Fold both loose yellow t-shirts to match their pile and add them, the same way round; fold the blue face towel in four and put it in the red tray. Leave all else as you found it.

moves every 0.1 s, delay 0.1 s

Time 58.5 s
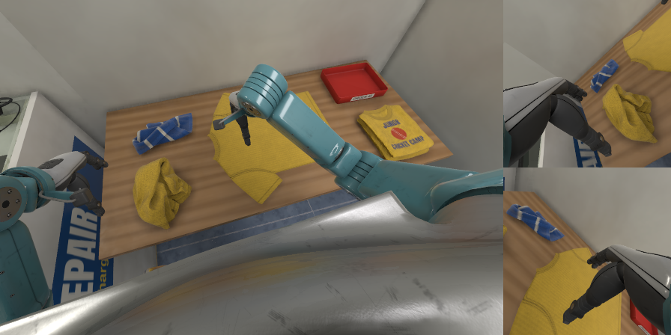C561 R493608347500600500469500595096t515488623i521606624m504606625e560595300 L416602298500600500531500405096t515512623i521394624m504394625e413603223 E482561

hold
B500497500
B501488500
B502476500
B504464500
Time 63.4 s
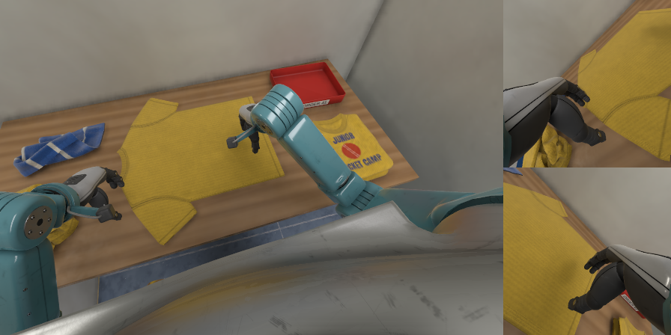C561 R501613339500600500469500595061t515509624i521584626m504585625e562603285 L424611294501600497530497405060t515491624i521416626m504416625e417604215 E482561

R512512496t500511500i500489500m500488500e510506484 L514512501t500489500i500511500m500512500
R512512495t500510500i500495500m500495500 L513513500501501500500t500491500i500505500m500505500
R512511495t500502500i500494500m500495500 L514514500502502500500t500498500i500506500m500505500
R513512495t500503500m500497500 L514514499t500498500
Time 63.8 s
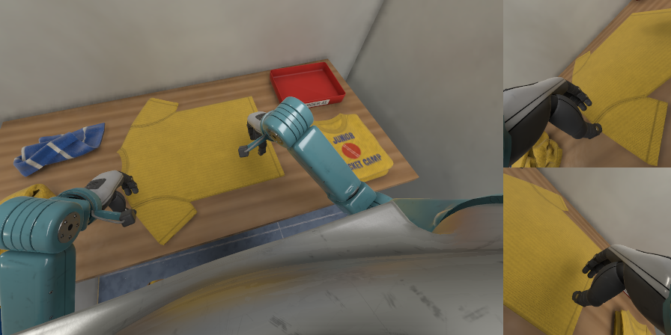C561 R505617337500600500469500595040t515520625i521575626m504575625e566604280 L429615294501600498528498404040t515480625i521425626m504425625e419605212 E482561

R512512495m500498500 L514513499501501500500t500498499
R512512495t501510498i500493498m500496499 L513513498501501500500t500490498i500507498m500504499
R512512495t500502500i500499500m500499500 L513513498501502500500t500499500i500501500m500501500
R511511495i500502500 L513513496t500501501i500498500
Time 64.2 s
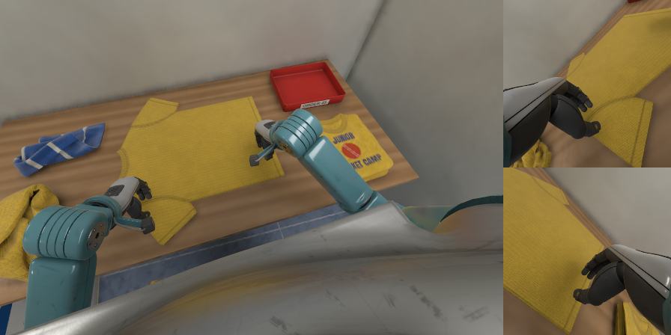C561 R511623335500600500469500595029t516525624i521568625m504571625e573605274 L435622293501600500525500403029t515475623i521432625m504430625e424605207 E482561

R510511495 L513512495500501500500
R510510495 L512511493500501500500m500499500
R510510494t500499500 L512511493
R509509494 L512511492500501500500
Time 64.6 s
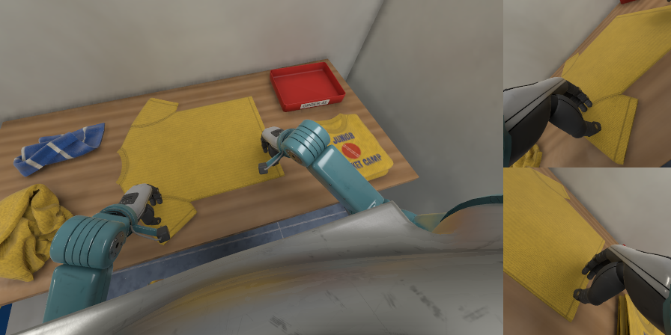C561 R515627333500600500469500595033t515523624i521572625m504571625e577605270 L440626291501600500524500403034t515478625i521428625m504429625e426605203 E482561

R508508495 L511510492500501500500
R507507496 L509508492
R506507497 L508507492500501500500
R504505497 L506505495
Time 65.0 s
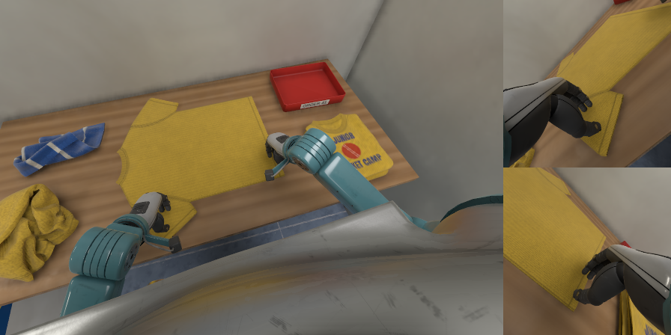C561 R518630330500600500469500595034t515522624i521572625m504571625e582604266 L445630287500600500523500403035t515478625i521428625m504428625e429604197 E482561

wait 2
R500501500
hold
L500500500
R500502500 L500503500
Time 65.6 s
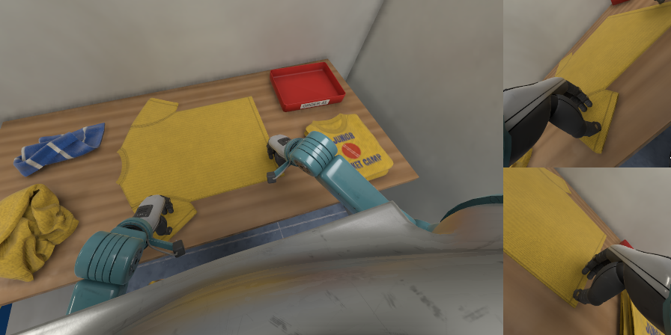C561 R519631330500600500469500595034t515522624i521572625m504571625e583604265 L445631287500600500522500402035t515478625i521428625m504428625e429604197 E482561

R500505500 L500505500
R500507499 L500507500
R500507499 L500507500
R500507499 L500507500
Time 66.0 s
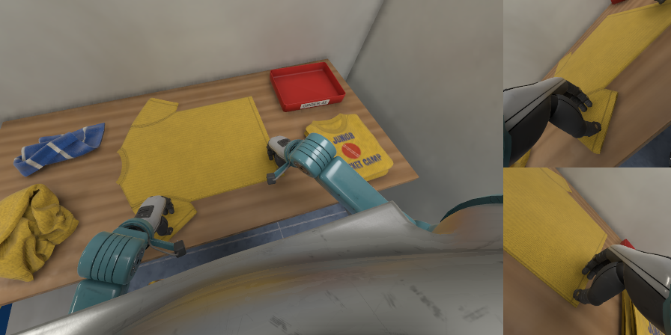C561 R519633330500600500469500595034t515522624i521572625m504571625e583604264 L446633287500600500522500402035t515478625i521428625m504428625e429604196 E482561

R500507499 L500507499
R500507499 L500507499
R499505500 L500506500
R500504500
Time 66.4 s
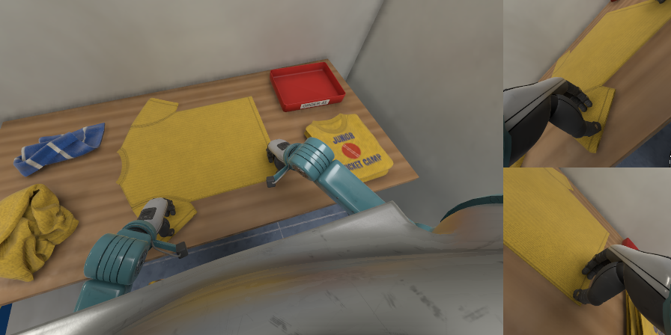C561 R519636330500600500469500595034t515522624i521572625m504571625e583604263 L446635287500600500522500402035t515478625i521428625m504428625e429604195 E482561

R500503500500500500500
hold
hold
R500503501t500502500i500499501m500499501 L500503501t500497499i500501500m500501500
Rt500505500i500496500m500496500 L499503502t500494499i500504500m500504500
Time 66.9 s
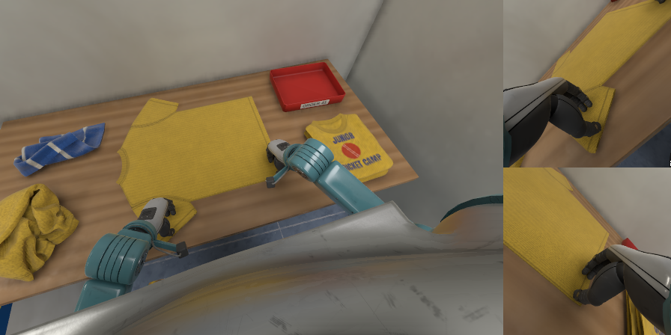C561 R519636330500600501469499595034t515522624i521571625m504571625e583604263 L445636287500600500522500402035t515478625i521429625m504429625e429604195 E482561

R499503502i500495500m500495500 L499503503t500494500
R499503503t500505500i500494500m500495500 L499503503i500504500m500504500
Rt500505500i500495500m500496500 Lt500497500i500504500m500504500
R500503502t500505500i500495500m500496500 L499503502t500496500i500504500m500504500
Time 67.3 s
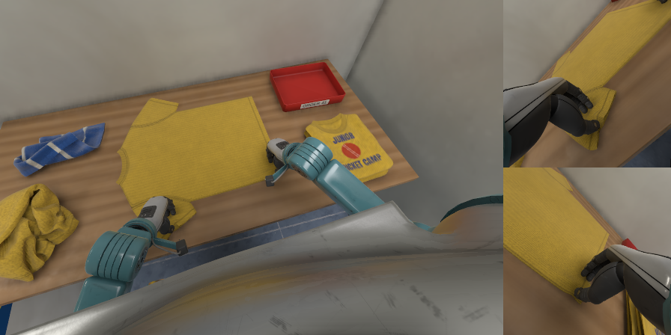C561 R518636331500600501469499595023t515527625i521565626m504565625e582604264 L445636288500600500522500402025t515474624i521434625m504434625e429604196 E482561

R500503502t500505500i500494500m500496500 L499503503t500495500i500504500m500504500
R499503503t500505500i500494500m500496500 Li500504500m500504500
Rt500505500i500494500m500496501 L499503502t500495500i500504501m500504501
R500504502t500505500i500494500m500496501 L499503503t500495499i500504500m500504500
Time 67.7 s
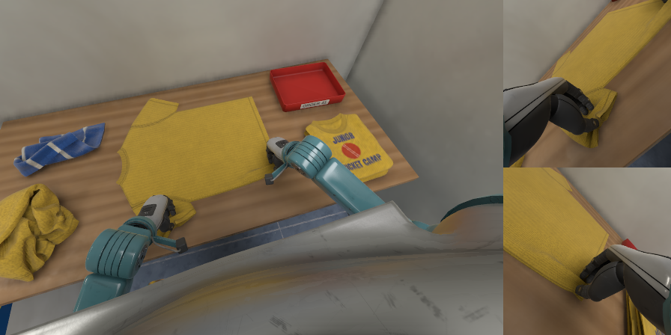C561 R518636332500600501469499595013t515532625i521559626m504560625e582604265 L445636289500600500522500402017t515470625i521438625m504438625e429604197 E482561

R500504502t500505500i500494500m500495500 L499503503t500494500i500505500m500505500
R500504502t500506500i500493500m500495500 L500503502i500506500m500505500
R500504502t500506500i500493499m500495500 L500503502t501496500m500504500
R500504502t500507499i500493498m500495500 L500503502t501495500i500506500m500505500
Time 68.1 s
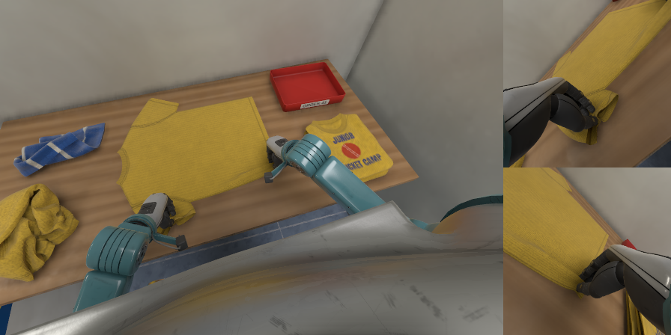C561 R518635333500600501469499595003t515536626i521553626m504554626e581604266 L445636290500600500522500403005t515465625i521445626m504444625e429605199 E482561

Rt500503499m500494500 Lt500494500i500506500m500505500
Ri500497499m500494499 Li500506499m500505500
Rt501512497i499494498m500497498 Lt500493500i500506499m500505500
Rt502526491i498486494m501494496 Lt500492499m500506500
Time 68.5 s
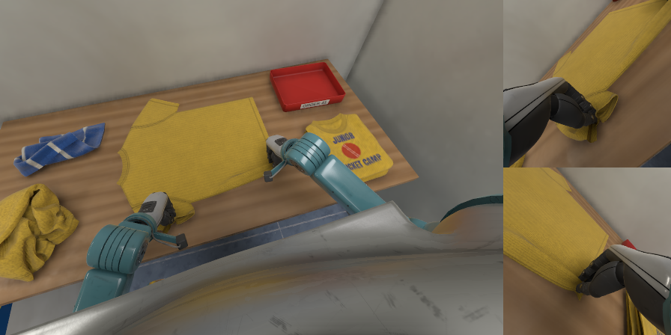C561 R517635334500600501469499595001t515535626i521551626m504550626e581604266 L445635291500600500522500403000t515461626i521451625m504449626e429605199 E482561

Rt504538483i497478489m501491494 Lt501490497i499505498m500503498
Rt505540479i498475487m501488493 Lt503476490i498513494m500508495
Rt505540479 Lt504465482i497521489m501512493
Lt505462479i496523487m501514492
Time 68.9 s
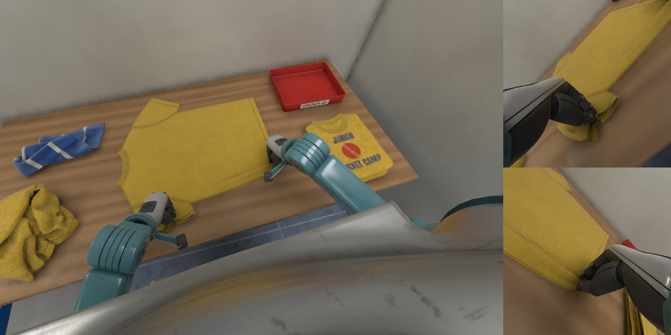C561 R518635333500600500469500595000t516538625i521551626m504549624e581604266 L445635291500600500522500402000t514459625i522453624m503449626e429605199 E482561

Li496521488
Ri497474486 Lt506464480i496521488
hold
hold
hold
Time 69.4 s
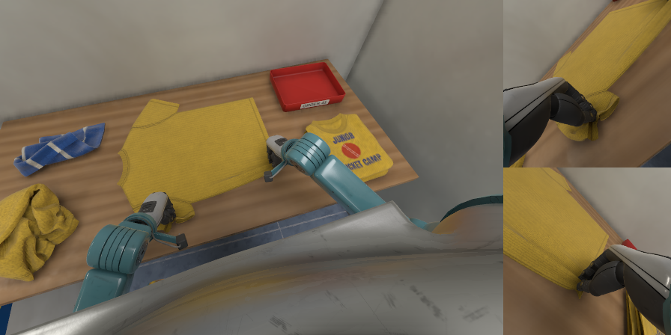C561 R518636333500600500469500595000t516538625i521551626m504549624e581604266 L445636291500600500522500403000t515458625i522454624m507449626e429605199 E482561

hold
R500501500 L500497502
R500498500 L499490504
R500495501 L498484507
R500493501 L498481508
R499491502 L498481510
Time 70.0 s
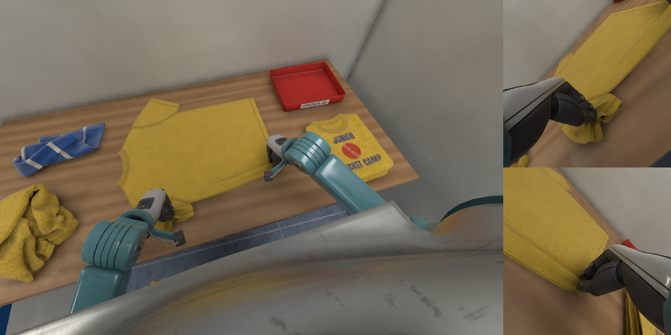C561 R518634333500600500469500595000t516538625i521551626m504549624e581604266 L444631292500600500522500402000t515458625i522454624m507449626e429606203 E482561

R499491502 L498481511
R499492503 L496481513
R499492504 L495482515
R499492505 L495484517
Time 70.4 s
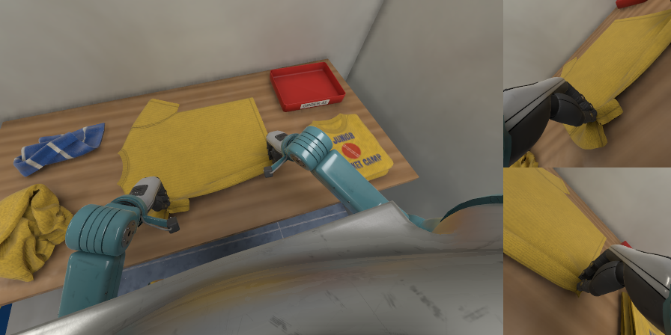C561 R517631334500600500469500595000t516538625i521551626m504549624e580604269 L443623297500600500522500402000t514458625i522454624m507449626e429607213 E482561

R499492505 L495485517
R499493505 L495487517
R498494505 L494489518
R498495505 L494491517e494497522
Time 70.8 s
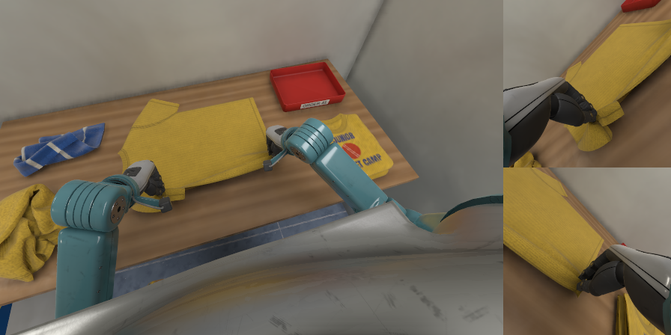C561 R517627336500600500469500595000t516538625i521551626m504549624e578604271 L441617305500600500522500402000t514458625i522454624m507449626e428607223 E482561

R499496505 L495493515e489496519
L497496509e491497511
Le496498504
R500500500
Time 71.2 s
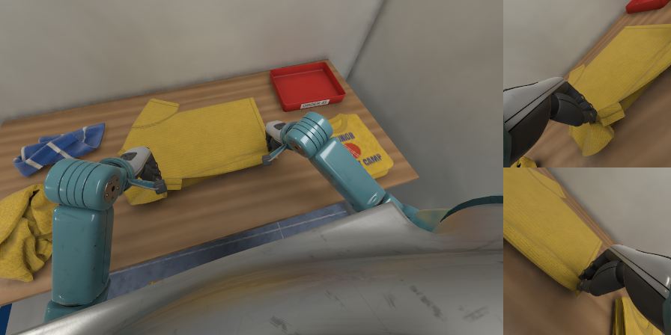C561 R516626338500600500469500595000t516538625i521551626m504549624e578604273 L439614310500600500522500402000t514458625i522454624m507449626e425606228 E482561

hold
hold
hold
hold
hold
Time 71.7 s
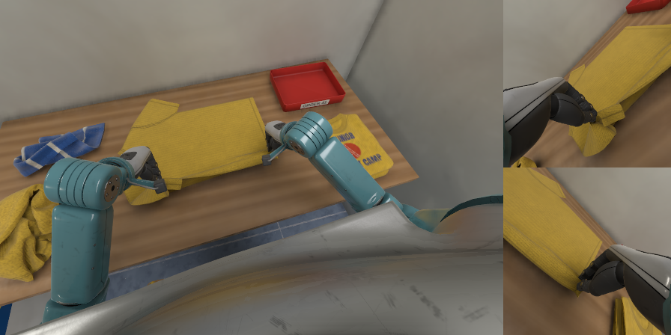C561 R516626338500600500469500595000t516538625i521551626m504549624e578604273 L439614310500600500522500402000t514458625i521454624m508448626e425606228 E482561

hold
hold
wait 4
R500500503 L498500506
R499500506 L496500513
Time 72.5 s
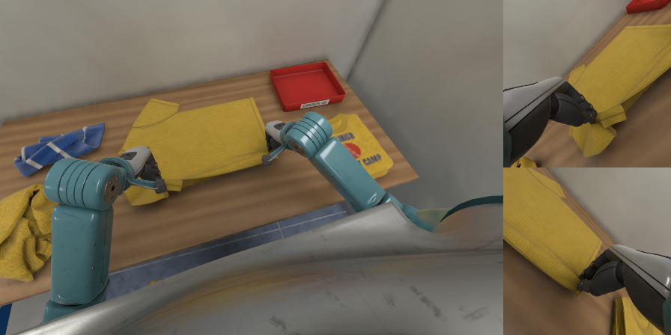C561 R516626338500600500469500595000t516538625i521551626m504549624e578604273 L439614310500600500522500402000t513458625i521455624m508448626e425606229 E482561

R498500508 L495500518
R497500508 L495501519
R497500508 L494501520e491494516
R498501508 L494501521e485491517
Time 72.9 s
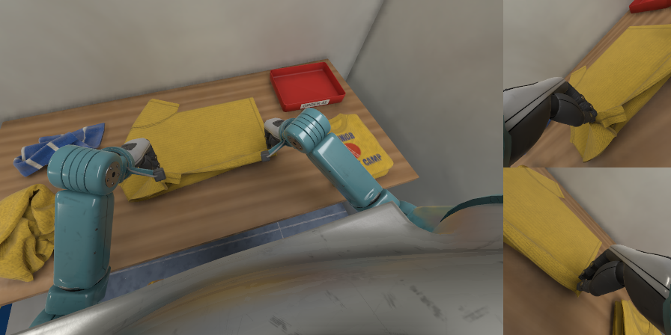C561 R515626341500600500469500595000t516538625i521551626m504549624e576604276 L437614317501600500522499402000t513458625i521455624m508448626e424604235 E482561

R497501509 L493502522e488492517
R497501510 L493502522
R497502509 L493503522
R498502509 L493503522
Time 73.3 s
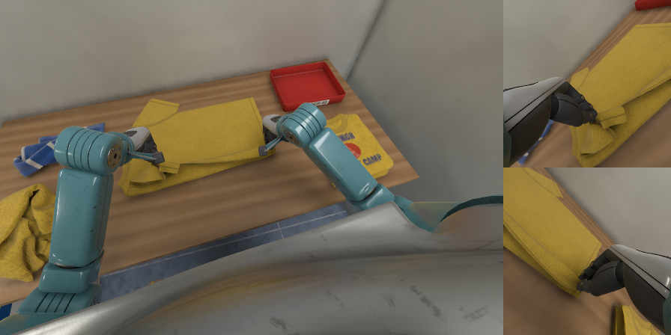C561 R514626345500600500469500595000t516538625i521551626m504549624e574603278 L434615327500600500522499402000t513458625i521455624m508448626e421601243 E482561

R497502508 L494506521
R497503508 L494509521
R498504507 L494512520e494493510
R498505507 L494513519e489491510
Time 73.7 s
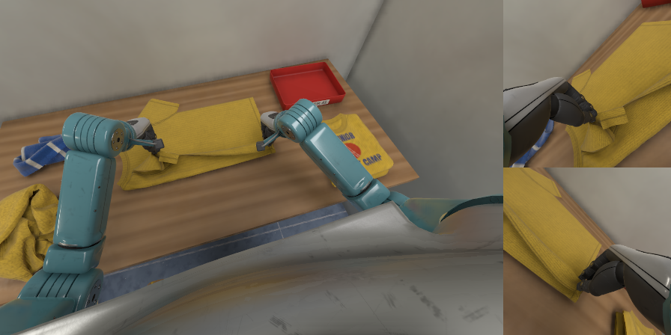C561 R513627349500600500469500595000t516538625i521551626m504549624e573603280 L431618336501600500522499402000t513458625i521455624m508448626e420598248 E482561

R498506507 L494515517e493493508
R498506506 L495517516e500496508
R498505505 L496517515
R498505505 L496516514
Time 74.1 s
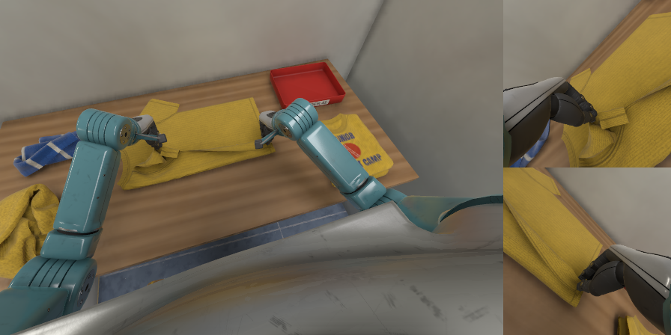C561 R512630351500600500469500595000t516538625i521551626m504549624e572603281 L429624342500600499522499402000t513458625i521455624m508448626e418597251 E482561

R499505504 L497515512
R499505504 L497513510e498496506
L498508506e495496503
hold
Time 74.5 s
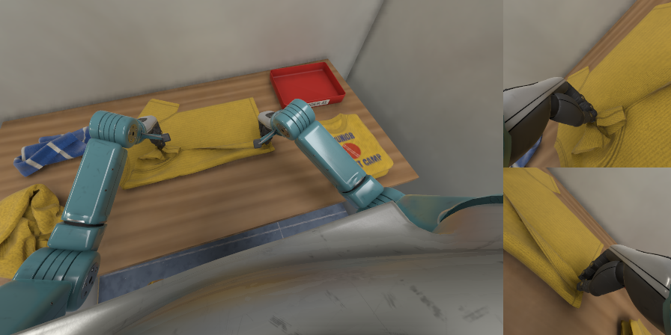C561 R512632353500600500469500595000t516538625i521551626m504549624e571603282 L428630348501600500522500402000t513458625i521455624m508448626e419595254 E482561

hold
hold
hold
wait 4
R501502498 L501502497
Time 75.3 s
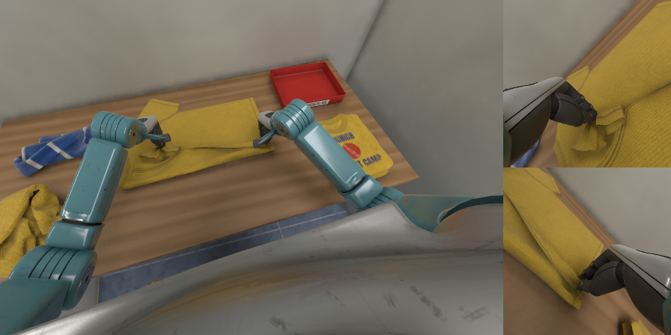C561 R512632353500600500469500595000t516538625i521551626m504549624e571603282 L428631348500600500522500402000t513458625i521455624m508448626e418595254 E482561

R501503496 L502504495
R502504495 L502505494
R502504496 L502505495
L501503497
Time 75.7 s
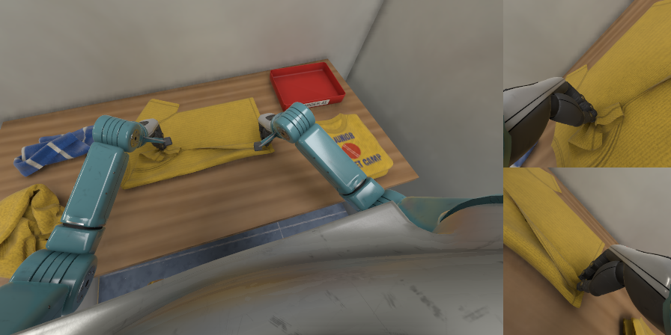C561 R512634351500600500469500595000t516538625i521551626m504549624e572603280 L428633346500600500522500402000t513458625i521455624m508448626e418596252 E482561

L500501499
R500500500
hold
Rt504539480i497474487 Lt507465481m497514492
R499500501t503527488i498485493m500498498 L500500501t505477489i498509495m497507495
R499500502t500502497i500506500m500513501 L500500502t503502498i501490501m498493498
R499500503t500485499i501519500m500519501 L499500503t503517500i500474502m498486499
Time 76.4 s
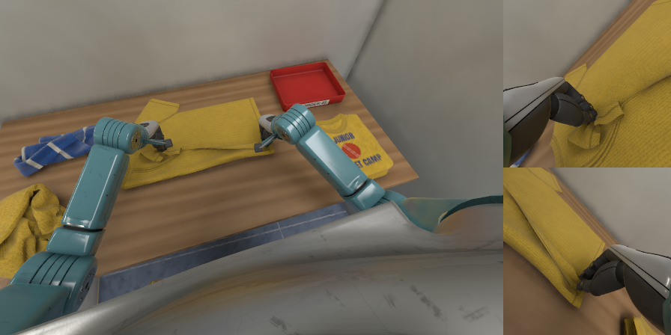C561 R512634351500600500469500595000t515538625i520552626m504549624e572603280 L428633346500600500522500402000t513458624i521455624m507447626e418596252 E482561

R499500503t500480500i502519500m500517501 L499500503t503524501i500475502m498481500
R499500503t500481501i501517499m500515501 L499500504t501519501i499482501
R499500503t500492500i500507499m500508500 L500500503t500509500m499493500
R499500503t500498500i500501499m500504500 L500500503t500502500
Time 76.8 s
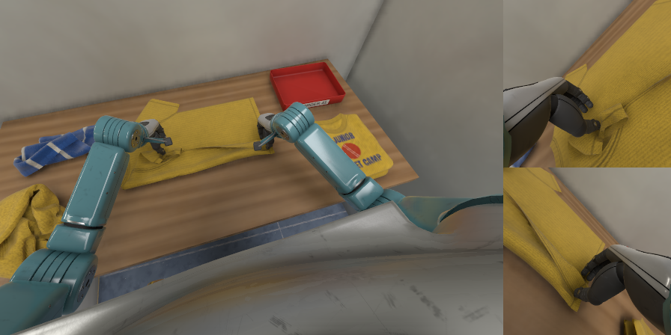C561 R512634353500600500469500595036t515521624i521573626m504571625e571603281 L428633347500600500522500402035t515478625i521428626m504428625e419596253 E482561

R499500503t500501500i500499500 L499500503
R499500503 L499500503
R499500503 L499500503
R499500503 L499500503
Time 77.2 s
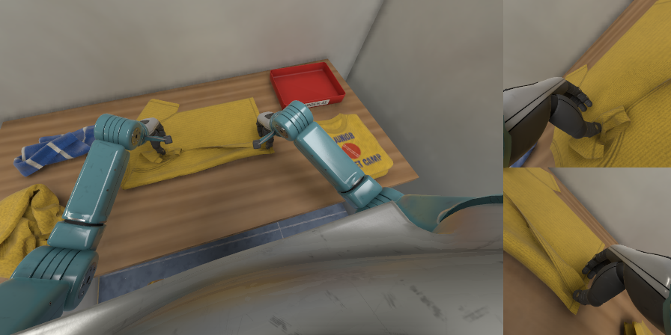C561 R511634354500600500469500595037t515521624i521573625m504573625e570603282 L428633348500600500522500402037t515479625i521427626m504428625e419595254 E482561

R499500503 L499500503
R499500503 L499500503
R499500502 L500500503e495497503
hold
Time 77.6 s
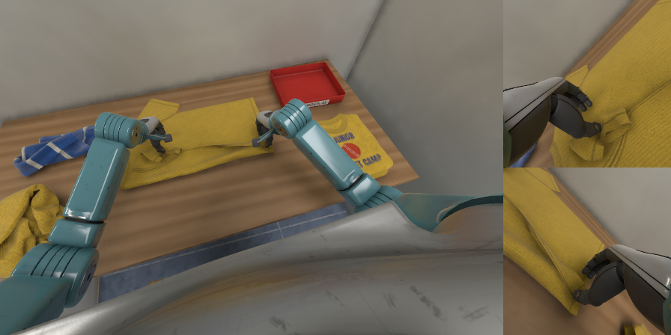C561 R511634355500600500469500595036t515521624i521573625m504573625e570603283 L428633350500600500522500402037t516479625i521427626m504428625e418594255 E482561

R500500501
L500500500
hold
R500499501 L499499501
R497494508 L497493507
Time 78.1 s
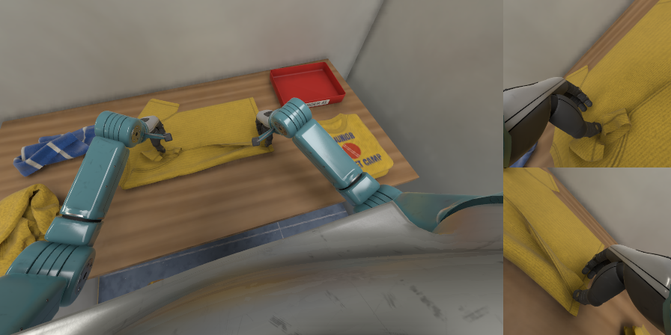C561 R511633356500600500469500595036t515521624i521573625m504573625e570602283 L428633350500600500522500402037t516479625i521427626m504428625e418594255 E482561

R495487515 L495487513
R496482512 L494482509
R498479504 L494479499
R498477495 L494478488
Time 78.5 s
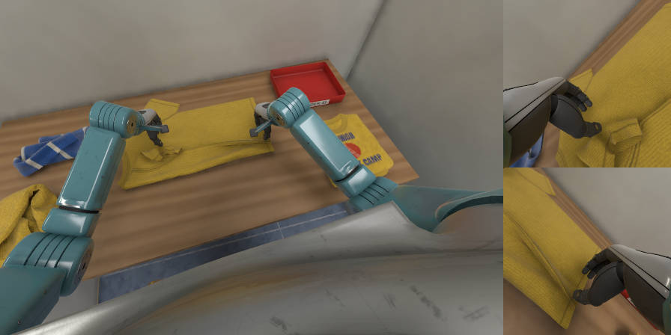C561 R510628360500600500469500595036t515521624i521573625m504573625e567600288 L426627353500600500522500402037t516479625i521427626m504428625e416591258 E482561

R499477490e501497504 L494478481
R500479486e503498502 L494480474
R501482484 L496483471
R501489488 L498490480
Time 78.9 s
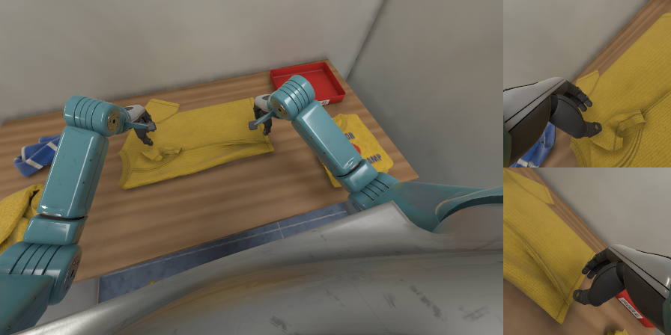C561 R509619356500600500469500595036t515521624i521573625m504573625e568600289 L423619346500600500522500402037t516479625i521427626m504428625e413592254 E482561

hold
L500500500
hold
hold
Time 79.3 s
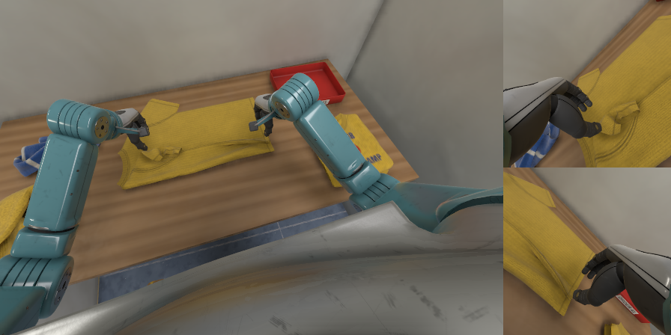C561 R509617353500600500469500595036t515521624i521573625m504573625e568600289 L423617341500600500522500402037t516479625i521427626m504428625e411593251 E482561

hold
R499500500
hold
R499500500
hold
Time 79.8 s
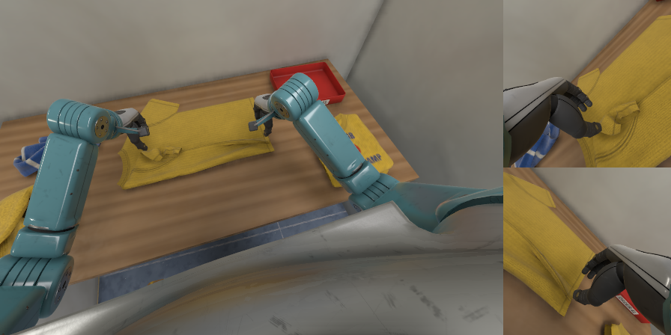C561 R509617353500600500469500595036t515521624i521573625m504573625e568600289 L423617341500600500522500402037t516479625i521427626m504428625e411593251 E482561

hold
R501503498504500501500 L503503494504500501500
R502506495509500503500 L507506488509500502500
R502508493512500504500 L510510484512500503500
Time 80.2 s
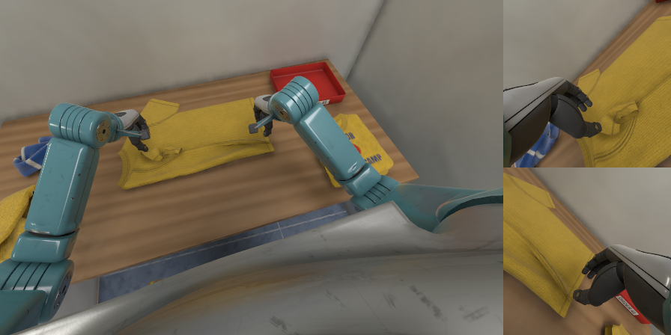C561 R509617353499600504469496595036t515521624i521573625m504573625e568601287 L424617340499600504522504403037t516479625i521427626m504428625e411594249 E482561

R502510494514500505500 L510511485514500503500
R502514496515501505500 L509514488515500503500
R501515496515500505500 L507516491516500503500
R501516497514500504500 L505518494515500503500
